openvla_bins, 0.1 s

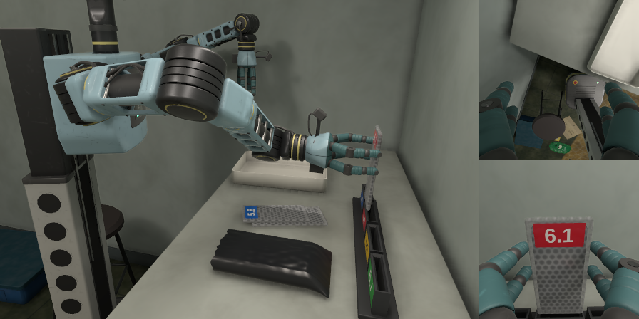R 274 -10 693, 96 11 -27, -29 33 -90, 76, tips 19 -45 131, 19 47 131, -19 47 131, -19 -45 131. L 24 -254 1200, 0 94 34, 9 34 -94, 112, tips 19 66 131, 19 -66 131, -19 -66 131, -19 66 131. Base. Camera 412, 0 -94 -34

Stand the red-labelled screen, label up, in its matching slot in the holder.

130 131 129 128 128 127 139 128 128 128 128 128 128 128 128 128 128 128 128 128 128 128 128 128 128 255 128 128 128 128 128 128 128 128 128 128 128 128 128 128 128
